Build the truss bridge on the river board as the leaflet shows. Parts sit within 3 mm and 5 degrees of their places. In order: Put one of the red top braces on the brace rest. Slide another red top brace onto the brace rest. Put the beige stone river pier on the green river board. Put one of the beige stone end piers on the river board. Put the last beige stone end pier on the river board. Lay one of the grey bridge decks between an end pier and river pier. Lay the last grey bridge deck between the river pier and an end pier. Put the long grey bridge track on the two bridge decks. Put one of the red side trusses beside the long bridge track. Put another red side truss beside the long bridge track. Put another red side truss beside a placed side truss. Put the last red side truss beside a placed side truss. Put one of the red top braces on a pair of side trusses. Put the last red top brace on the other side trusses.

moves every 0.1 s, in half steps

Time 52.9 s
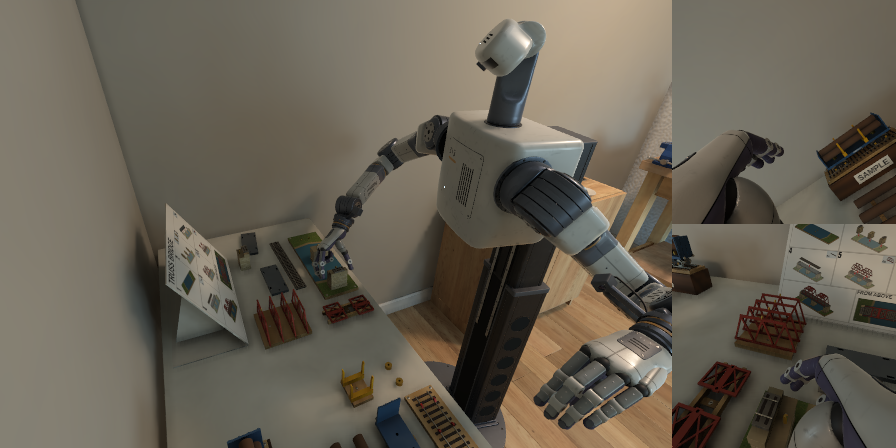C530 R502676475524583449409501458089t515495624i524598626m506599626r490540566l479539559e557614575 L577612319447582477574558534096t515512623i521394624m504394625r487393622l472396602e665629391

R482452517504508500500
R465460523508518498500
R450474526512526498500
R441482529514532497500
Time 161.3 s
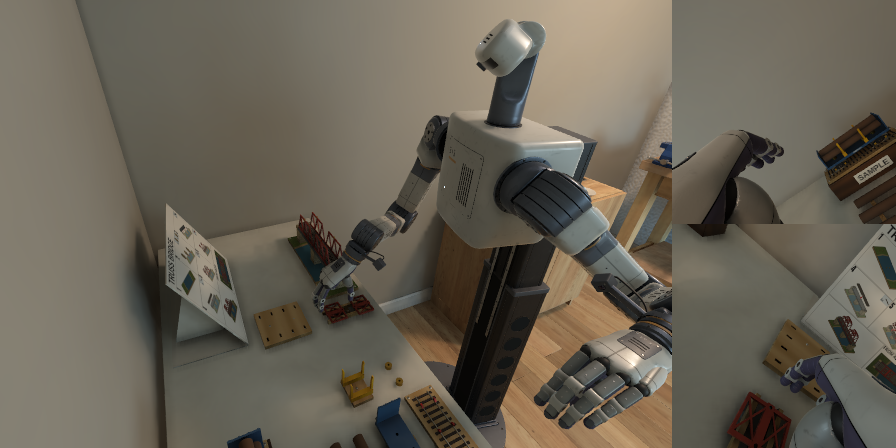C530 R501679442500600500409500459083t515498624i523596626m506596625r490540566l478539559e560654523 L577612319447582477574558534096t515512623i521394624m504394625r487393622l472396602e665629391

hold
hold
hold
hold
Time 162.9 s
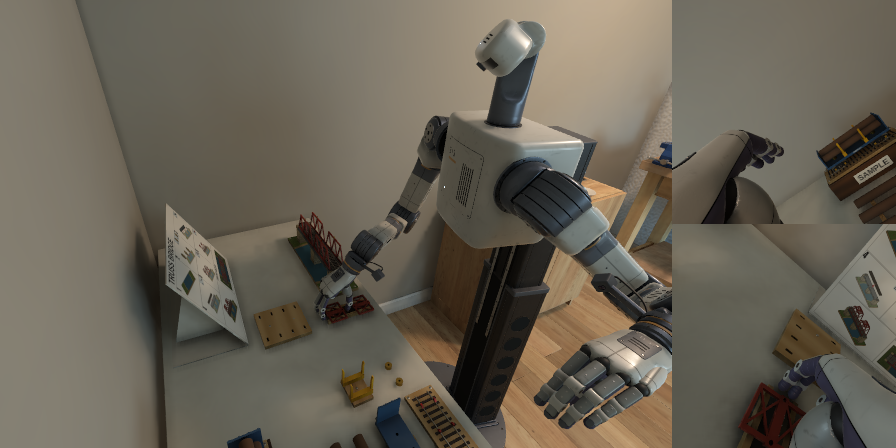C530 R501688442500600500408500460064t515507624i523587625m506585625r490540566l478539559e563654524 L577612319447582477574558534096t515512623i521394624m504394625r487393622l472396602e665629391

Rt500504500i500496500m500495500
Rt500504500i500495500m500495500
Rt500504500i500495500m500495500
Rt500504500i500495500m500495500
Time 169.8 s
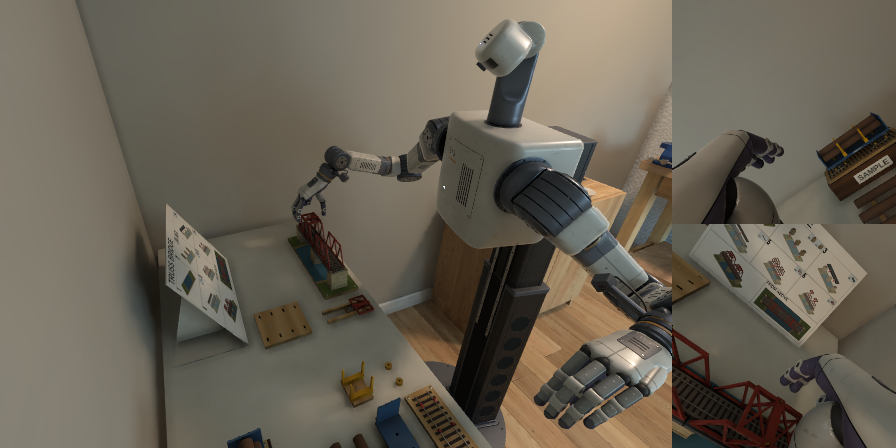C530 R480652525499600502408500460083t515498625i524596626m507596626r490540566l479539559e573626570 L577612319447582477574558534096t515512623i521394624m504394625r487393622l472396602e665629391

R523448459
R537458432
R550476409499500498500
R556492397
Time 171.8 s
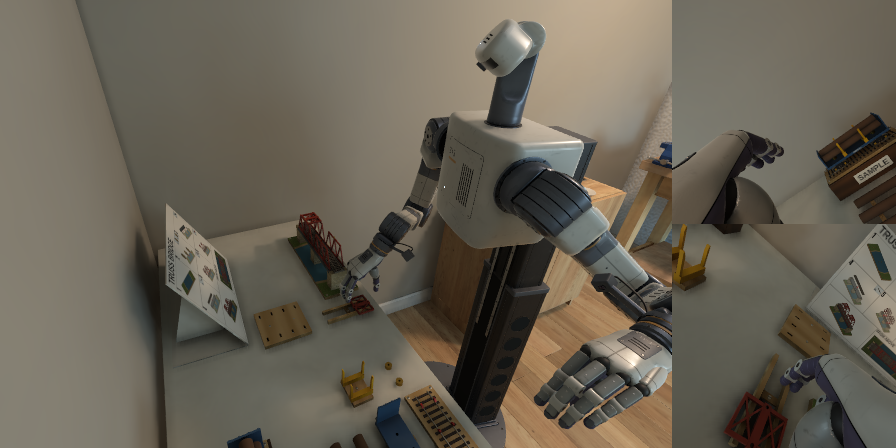C530 R521679450500600501409500459083t515498625i524596626m507596626r490540566l479539559e577653533 L577612320447582477575558534096t515512623i521394624m504394625r487393622l472396602e665629391

hold
hold
R500508500t500501500i500499500m500499500
R500518500t500504500i500497500m500496500
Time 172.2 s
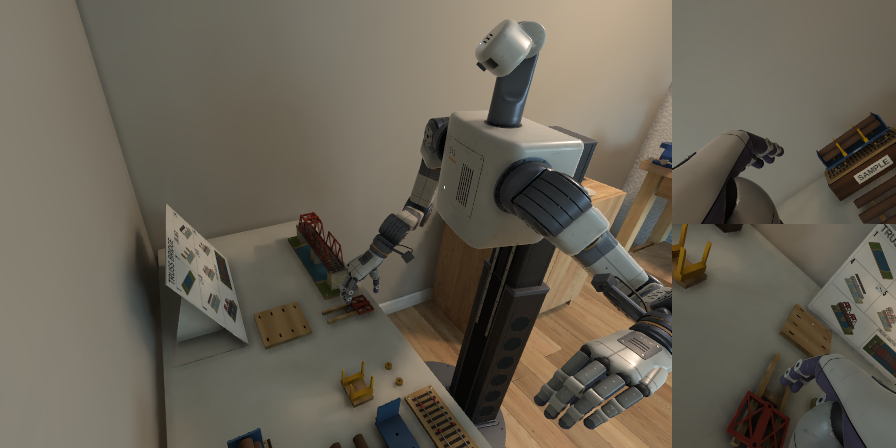C530 R521680450500600500409500459083t515498625i524596626m507596626r490540566l479539559e577653534 L577612319447582477574558534096t515512623i521394624m504394625r487393622l472396602e665629391

R500532500499500498500
R500540500t500503500i500497500m500496500
R498536501t500503500i500497500m500496500e501496511
R498526501t500503500i500497500m500496500
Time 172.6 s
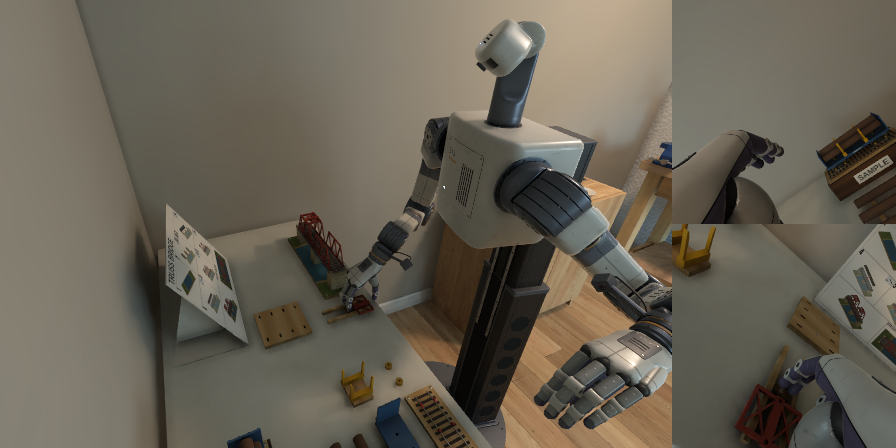C530 R521687450501600500409501459075t515502625i523592626m507591626r490540566l479539559e578653535 L577612319447582477574558534096t515512623i521394624m504394625r487393622l472396602e665629391

R500512500t500503500i500497500m500495500
Rt500503500i500497500m500495500
Rt500503500i500497500m500495500
R500500500t500503500i500497500m500495500
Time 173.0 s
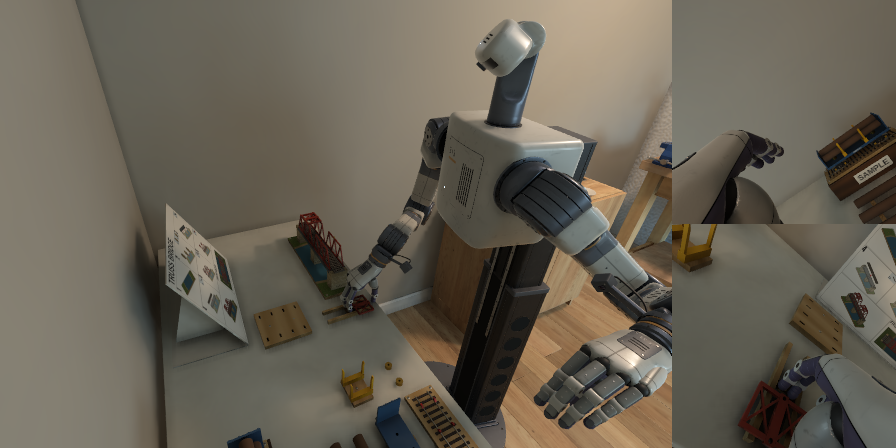C530 R521688450500600500409500459067t515505625i523589626m507586626r490540566l479539559e578653535 L577612319447582477574558534096t515512623i521394624m504394625r487393622l472396602e665629391

Rt500503500i500497500m500495500
Rt500503500i500497500m500494500
Rt500503500i500496500m500494500
Rt500503500m500494500
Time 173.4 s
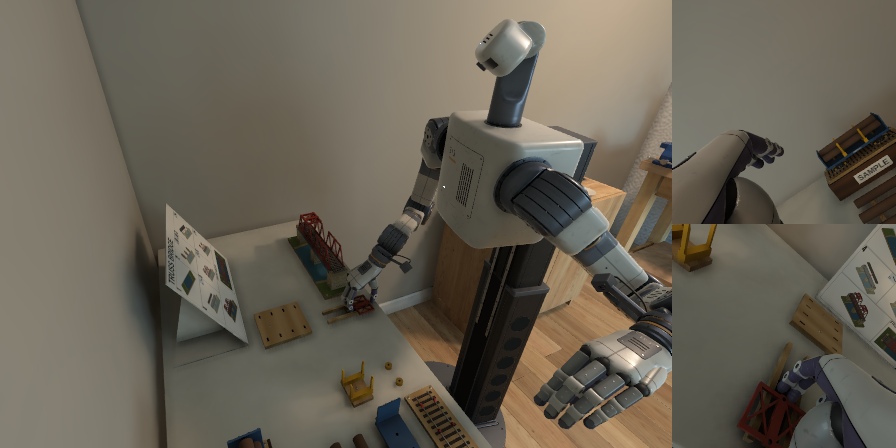C530 R521689450500600500409500459058t515509625i523585626m507579626r490540566l479539559e578653535 L577612319447582477574558534096t515512623i521394624m504394625r487393622l472396602e665629391

Rt500504500i500496500m500494500
Rt499499500i500496500m500498500
Ri500496500m500499499
Ri500495500
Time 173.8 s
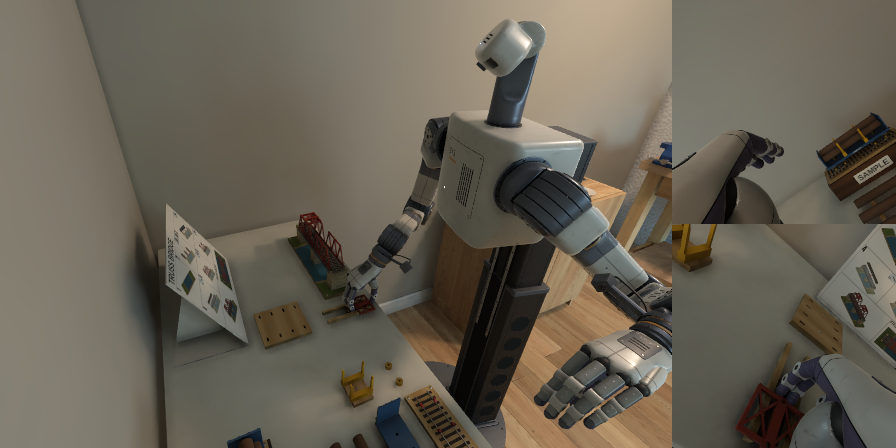C530 R521689450500600500409500459054t515509625i523581626m507576626r490540566l479539559e578652535 L577612319447582477574558534096t515512623i521394624m504394625r487393622l472396602e665629391

Ri500495500
Ri500494500
Ri500499500
Rt501506500i500498500m500497500r500500499
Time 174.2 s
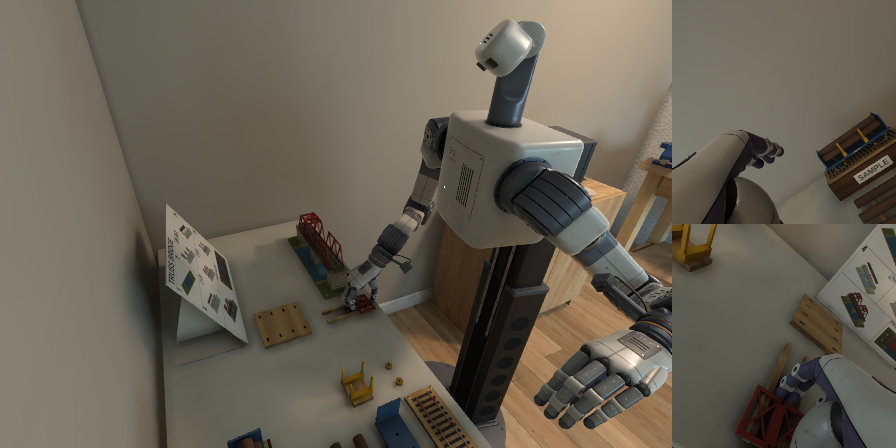C530 R521689450500600500409500459054t515507625i523576626m507576625r490540566l479539559e578652535 L577612319447582477574558534096t515512623i521394624m504394625r487393622l472396602e665629391

Rt501512499i500496499m500495499r500500497l500500498
Rt501515499i500494499m500494499
Rt501513499r500500497l501500497
Rt501514499i499491499m499492498r500500497
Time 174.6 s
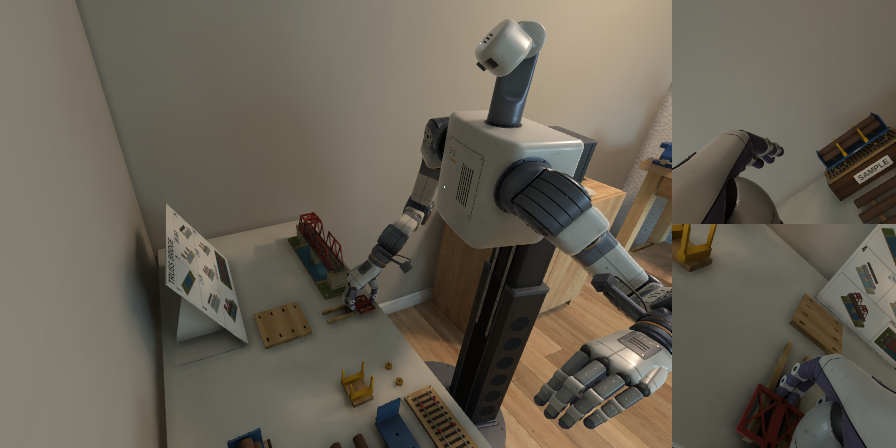C530 R521689450500600500409500459051t515510624i524576626m507575625r490540563l479539557e578653535 L577612319447582477574558534096t515512623i521394624m504394625r487393622l472396602e665629391

Rl501501498
Rr500500497l500500498
R500498500
R500488500r500500497l500500498
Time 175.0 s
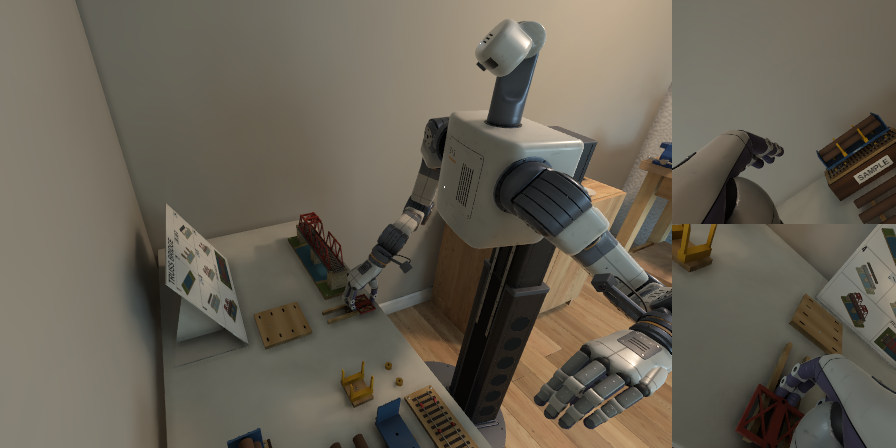C530 R521688450500600500409500459050t515510625i524576626m506574625r490540560l479539554e578653535 L577612319447582477574558534096t515512623i521394624m504394625r487393622l472396602e665629391

R498474501
R496448505r500501497l500501498
R493426511
R485408522
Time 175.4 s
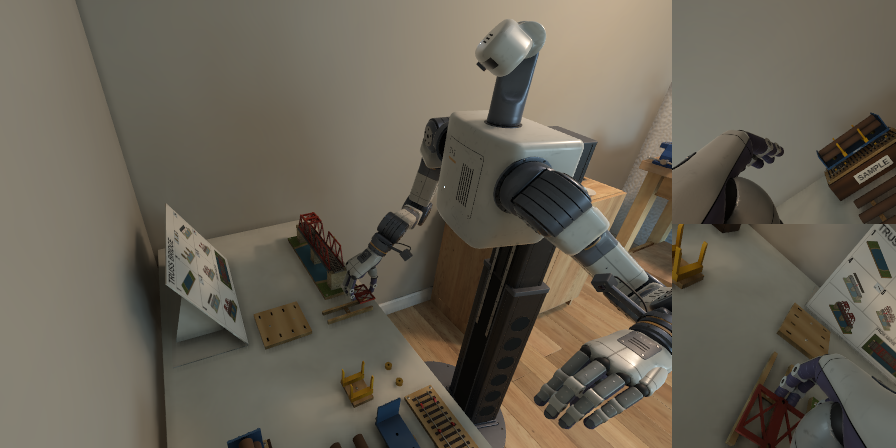C530 R520677452500600500409500459050t515509625i524576626m506574625r490541557l479540552e576653535 L577612319447582477574558534096t515512623i521394624m504394625r487393622l472396602e665629391

R477402536m500493498r500501499l500501499
R466404549
R459410561503500501500e444480527
R453420571t500515499r499501499l500501499e444472539
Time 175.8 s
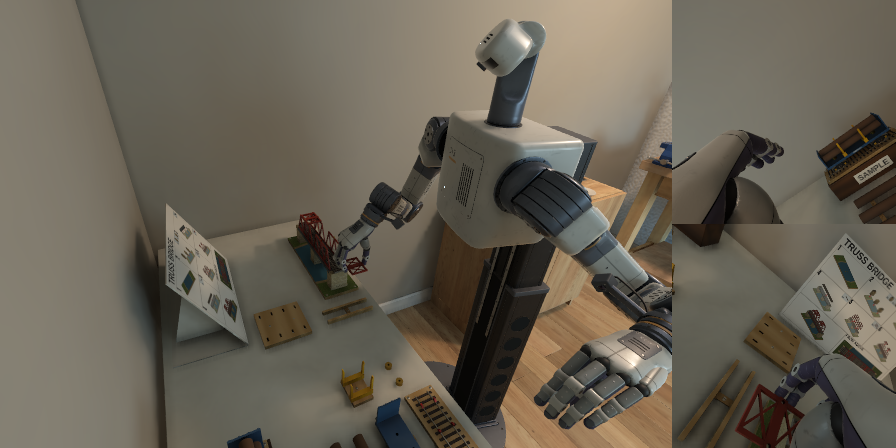C530 R514660461500600500409500459050t515509625i524575626m506574625r490541557l478541551e567650537 L578612319447582477574558534096t515512623i521394624m504394625r487393622l472396602e665629391

R448432578
R445440585
R443448586
R445464585500502500500
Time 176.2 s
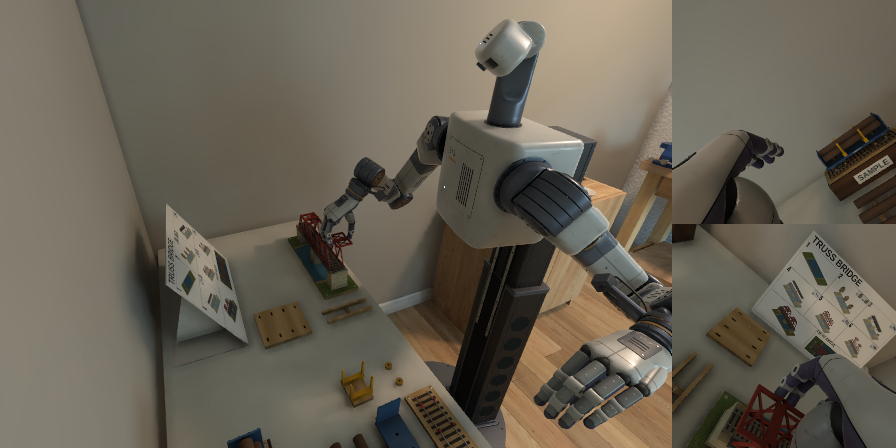C530 R502646479500600501409500459050t515509625i524575626m506574625r490542556l478542551e560643548 L577612319447582477574558534096t515512623i521394624m504394625r487393622l472396602e665629391

R447484581
R458514563
R473536541
R487540521
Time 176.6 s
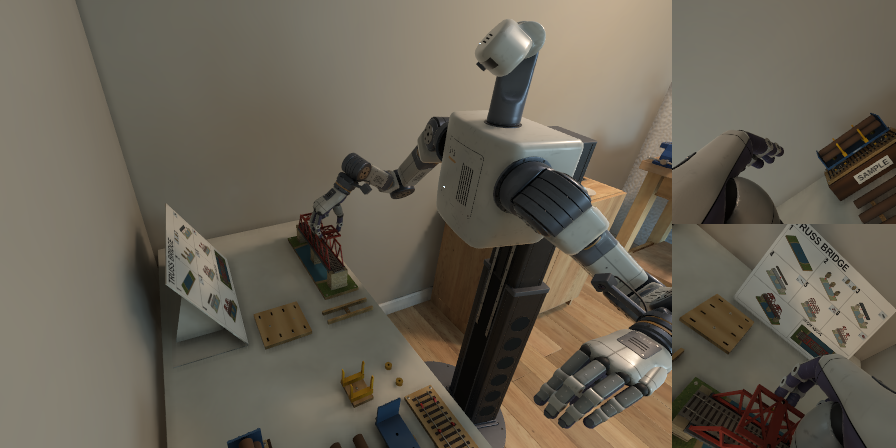C530 R495649491500600501408501460050t515509625i524575626m506574625r490542556l478542551e563637557 L577612320447582477574558534096t515512623i521394624m504394625r487393622l472396602e665629391

R496530509503500501500
R499518503
hold
hold
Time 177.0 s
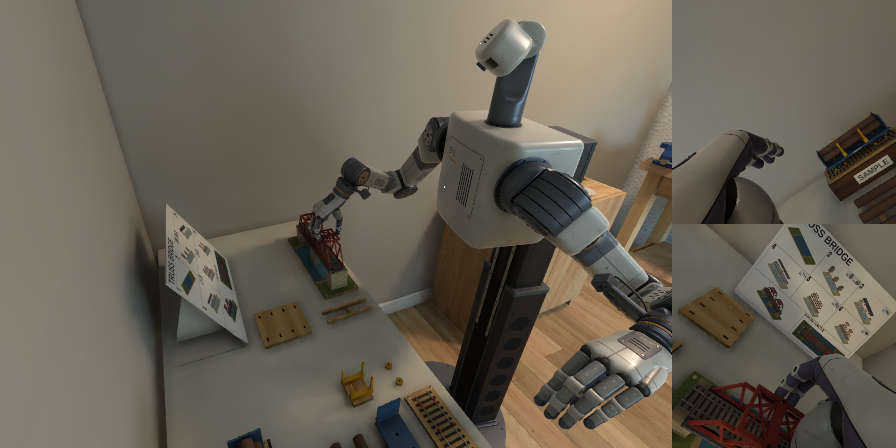C530 R494652491500600502408501460050t515509625i524575626m506574625r490542556l478542551e566637558 L577612319447582477574558534096t515512623i521394624m504394625r487393622l472396602e665629391

hold
hold
R499502498497500499500
R497506499496502498500
R497508499
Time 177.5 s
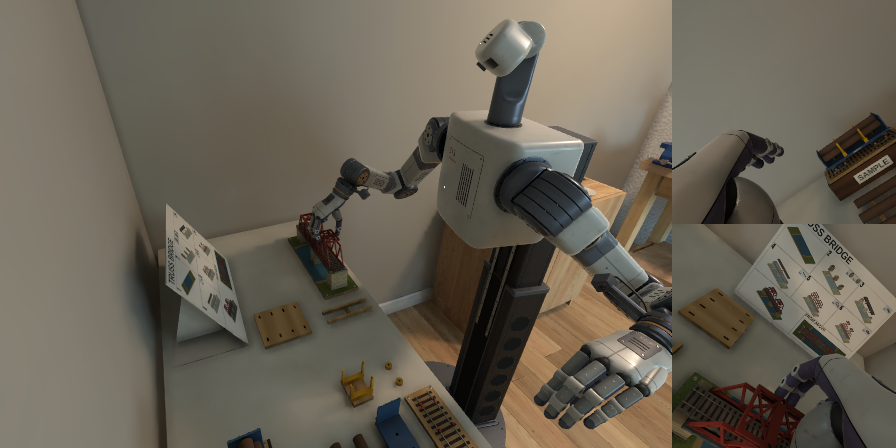C530 R494653491501600500408501460050t515509625i524575626m506574625r490542556l478542551e566637558 L577612319447582477574558534096t515512623i521394624m504394625r487393622l472396602e665629391

R499506498
R502506499
R502506499
R500508500
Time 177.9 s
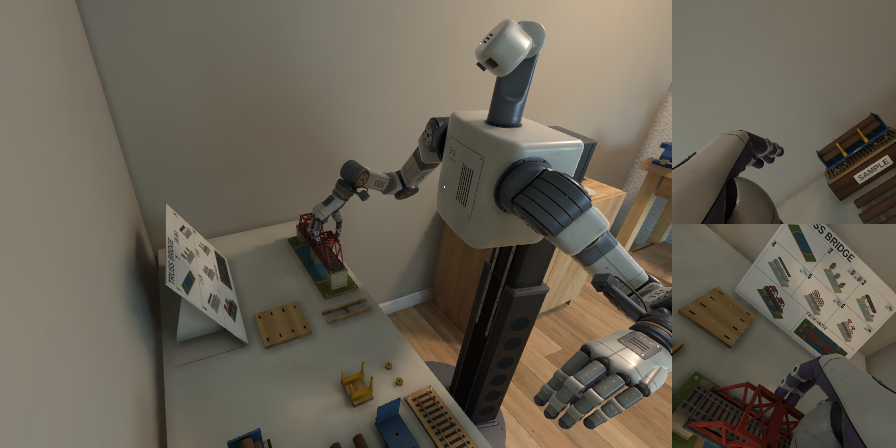C530 R494654491501600500408501461050t515509625i524575626m506574625r490542556l478542551e567638558 L578612319447582477574558534096t515512623i521394624m504394625r487393622l472396602e665629391

R500508500
hold
R500502500
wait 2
Rt500507499i500496499m500497499
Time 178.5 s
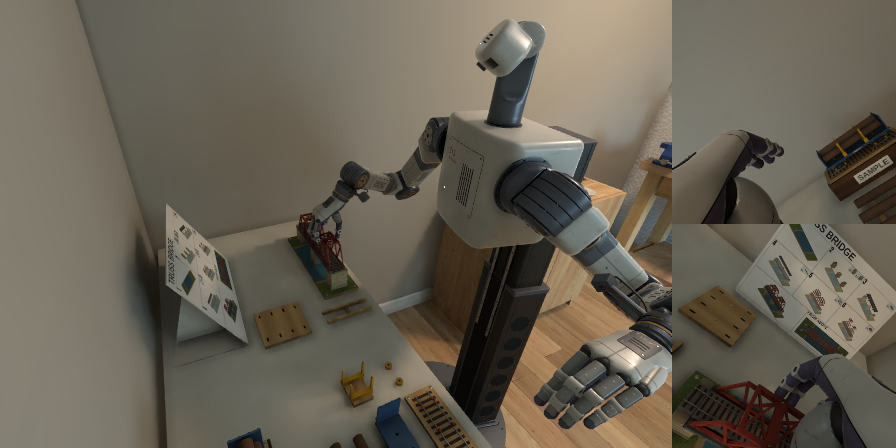C530 R494655491501600500408501460050t515509625i524575626m506574625r490542556l478542551e567638558 L577612319447582477574558534096t515512623i521394624m504394625r487393622l472396602e665629391

Rt501500500i500499500m500499500
Rt500498500i500502500m500502500
Rt500496500i500505500m500505500
Rt500491500i500515500m500516500r500499502l500499501
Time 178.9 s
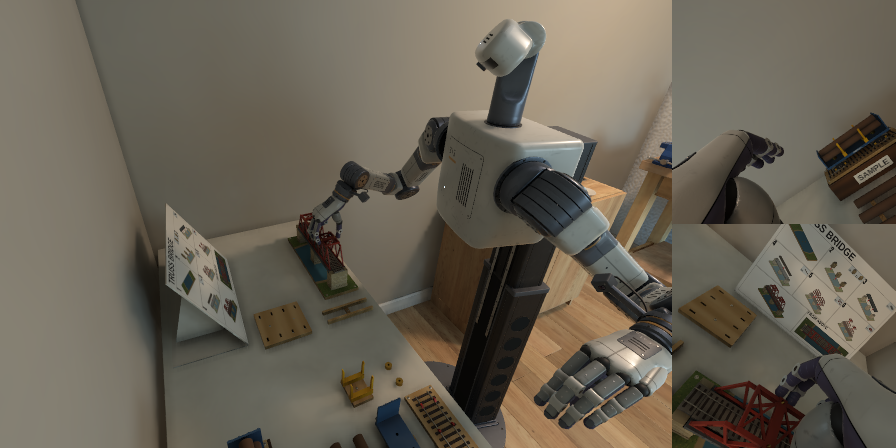C530 R494655491501600500408501460057t515506624i524579626m506577625r490542556l478542551e567638558 L577612319447582477574558534096t515512623i521394624m504394625r487393622l472396602e665629391

Rt500490500i500516500m500517500r500498506l501497503
Rt500496500i500511499m500512500r500499505l500498504
Rt500501500l501498506
Rr500500502
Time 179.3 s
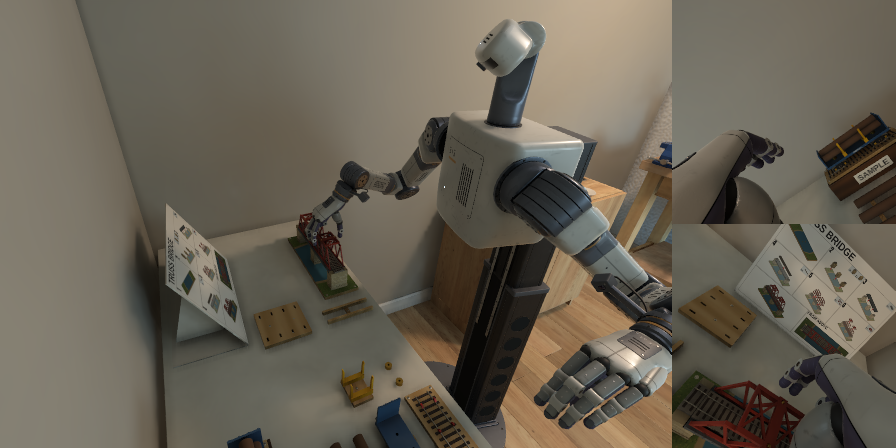C530 R494655491501600500408501460077t515500624i524592625m506592625r490541561l478539556e567638558 L577612319447582477574558534096t515512623i521394624m504394625r487393622l472396602e665629391

Rt500502500r500500502l501500504
R500496500
R500486500r500500502
R500470507501500506500r500500502l500500501
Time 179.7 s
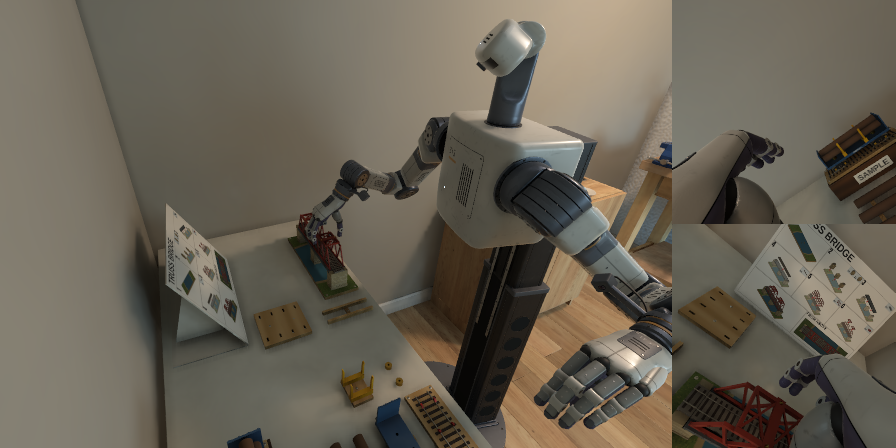C530 R494654491501600500408501461076t515501624i524592625m506592625r490541564l479539559e567638558 L577612319447582477574558534096t515512623i521394624m504394625r487393622l472396602e665629391

R499456519502498515500r500500502
R500448532501498525500r500500502
R500444544500498532500
R499444547501500534500
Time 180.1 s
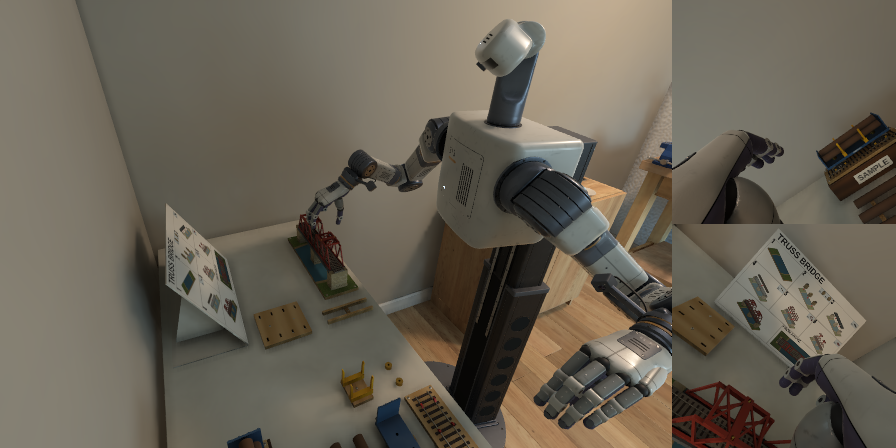C530 R493643498483598501410484460076t515501624i524592625m506592625r490540566l478539559e572633564 L577612319447582477574558534096t515512623i521394624m504394625r487393622l472396602e665629391

R498462533502500524500
R497484515
hold
R497502499500500500500
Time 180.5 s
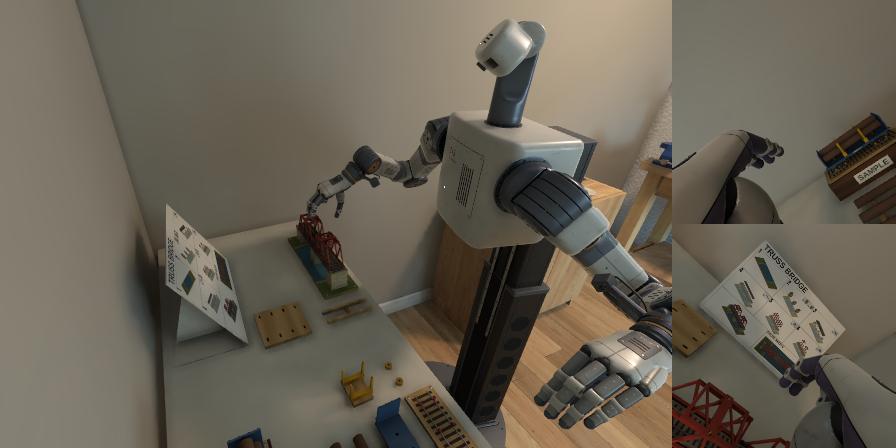C530 R492639501475597502411478459076t515501624i524592625m506592625r490540566l478539559e577630567 L577612319447582477574558534096t515512623i521394624m504394625r487393622l472396602e665629391

hold
hold
hold
hold
R500496500 L500496500
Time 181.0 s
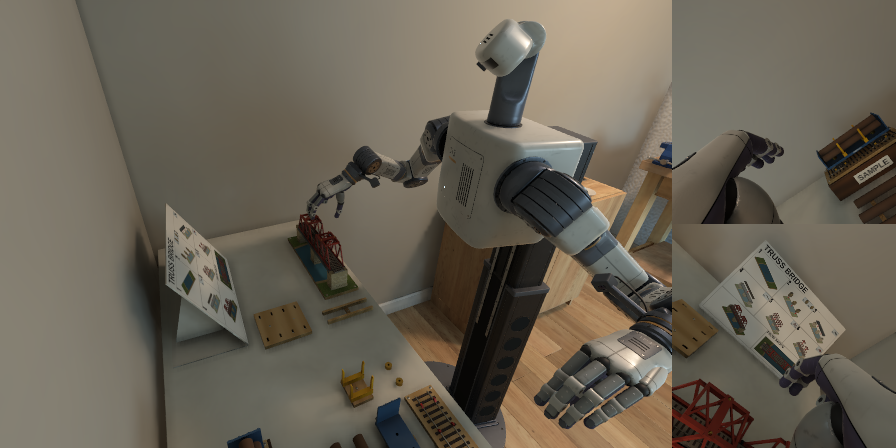C530 R492640501475597502411478459076t515501624i524592625m506592625r490540566l478539559e577630567 L578612319447582477574558534096t515512623i521394624m504394625r487393622l472396602e665629391

R500484500e501490497 L500486500e500486500
R500470500e502472496 L500470500e500470500
R500454500e501458497 L500456500e500456500
R500446500e494452501 L500446500e503450494
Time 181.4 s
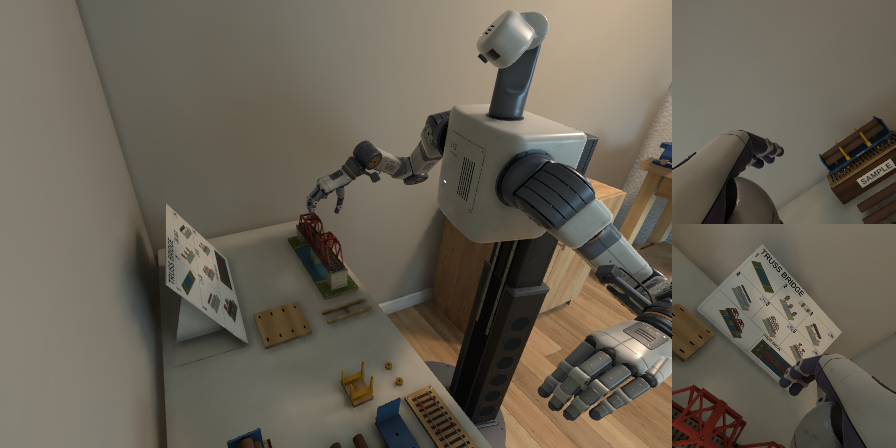C530 R492634501475597502411478459076t515501624i524592625m506592625r490540566l478539559e577626567 L577606319447582477574558534096t515512623i521394624m504394625r487393622l472396602e665623391

R500444500e494452501 L500446500e503450494
R500450500e497454502 L500450500e502452496
R500456500e500456500 L500456500e500456500
R500456500e500454500 L500456500e500456500
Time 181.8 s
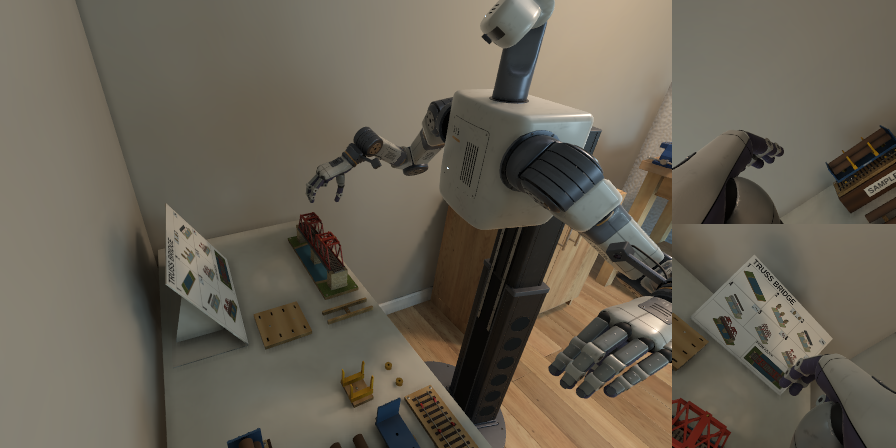C530 R492623501475597501411478459076t515501624i524592625m506592625r490540566l478539559e576616567 L577595319447582477575558534096t515512623i521394624m504394625r487393622l472396602e666614390

R500458500e503456501 L500458500e498458501
R500458500e503456501 L500458500e498456501
R500458500e504456500 L500458500e499456503
R500466500e508458498 L500466500e497460506
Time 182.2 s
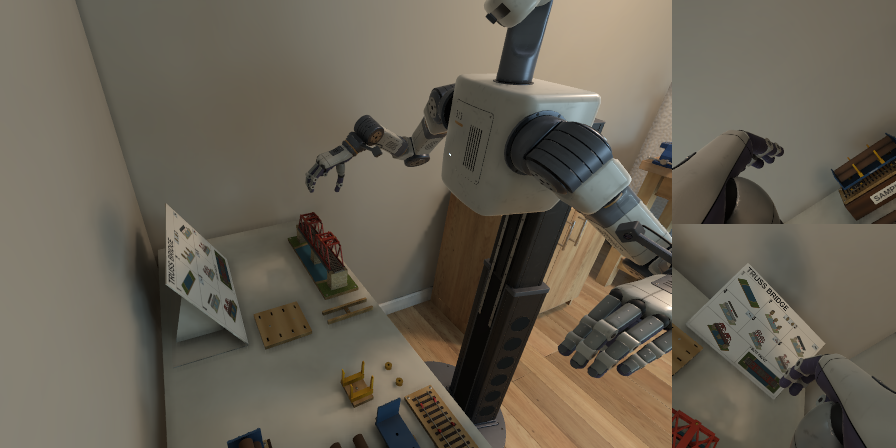C530 R492615501475597501411478459076t515501624i524592625m506592625r490540566l478539559e576607567 L577587319447582477575558534096t515512623i521394624m504394625r487393622l472396602e665605390

R500480500e510470497 L500478500e496472509
hold
hold
hold
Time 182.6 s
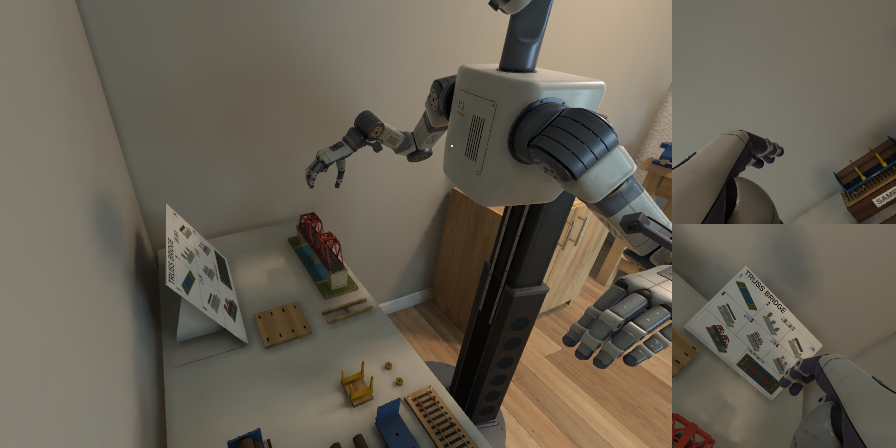C530 R493612501475597502411478459076t515501624i524592625m506592625r490540566l478539559e578603566 L578584319447582477574558534096t515512623i521394624m504394625r487393622l472396602e665601391

hold
hold
R500498500
hold
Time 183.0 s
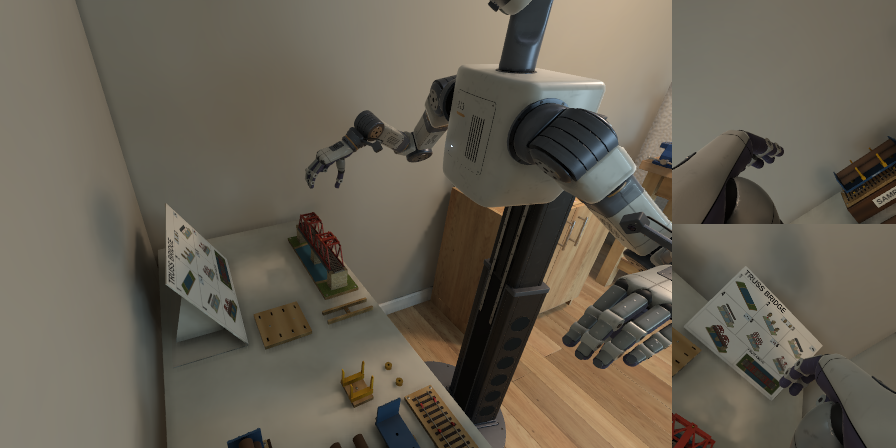C530 R492612501475597502411478459076t515501624i524592625m506592625r490540566l478539559e577603567 L577584319447582477574558534096t515512623i521394624m504394625r487393622l472396602e665601391

hold
hold
hold
hold
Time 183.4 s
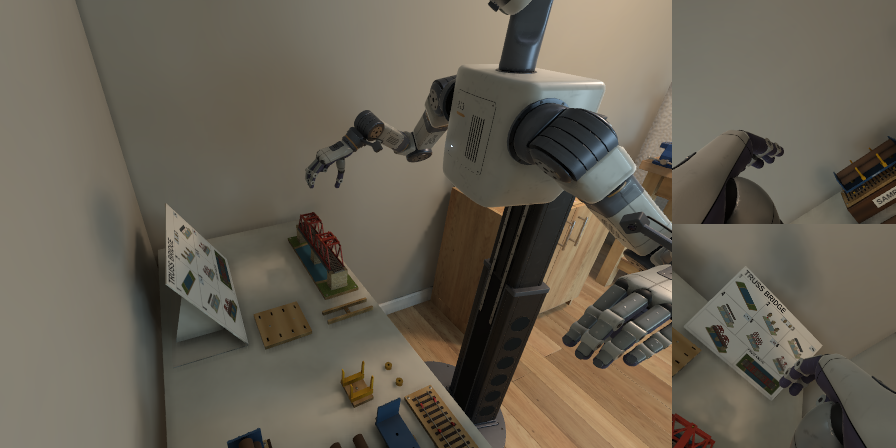C530 R492612501475597502411478459076t515501624i524592625m506592625r490540566l478539559e577603566 L577584319447582477574558534096t515512623i521394624m504394625r487393622l472396602e665601391

done
